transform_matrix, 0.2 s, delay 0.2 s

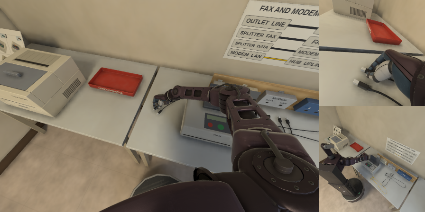R 538 -143 12, -16 36 -92, 91 41 0, 0, tips 12 30 104, 14 47 105, 5 37 56, -8 34 51, -18 33 46. Base. Head -19 55. Camera 119 -26 655, 54 -18 -82, -32 -95 0
matrix: -0.379 0.911 -0.163 0.538 0.836 0.413 0.361 -0.143 0.396 0.000 -0.918 0.012; gripper: 0.000; thumb: 0.012 0.030 0.104; index: 0.014 0.047 0.105; middle: 0.005 0.037 0.056; ring: -0.008 0.034 0.051; little: -0.018 0.033 0.046
base: 0.000 0.000 0.000
head: -0.327 0.964

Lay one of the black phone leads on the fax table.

matrix: -0.382 0.911 -0.157 0.538 0.837 0.413 0.359 -0.143 0.392 0.006 -0.920 0.024; thumb: 0.015 0.047 0.098; index: 0.017 0.031 0.098; middle: 0.005 0.037 0.054; ring: -0.008 0.034 0.049; little: -0.018 0.033 0.044
